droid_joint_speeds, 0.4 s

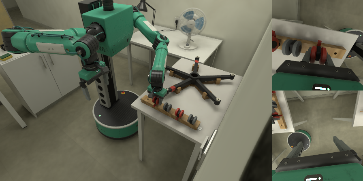R joints 15 109 -6 108 110 -93 15, 423 -558 344, 0 0 -100, 0 -100 0, 110. L joints 73 -22 -85 48 -112 92 154, 573 -241 69, 1 8 -100, -100 9 0, 41. Torso joints 621. Base. Camera 884 -923 820, -43 62 -66, 84 54 -4

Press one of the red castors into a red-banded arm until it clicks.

[0.00, 0.00, 0.00, 0.00, 0.00, 0.00, 0.00, 0.00, 0.22, 0.06, 0.16, 0.20, 0.14, 0.22, 0.09, 0.73, 0.000, 0.000, 0.000, 0.000]
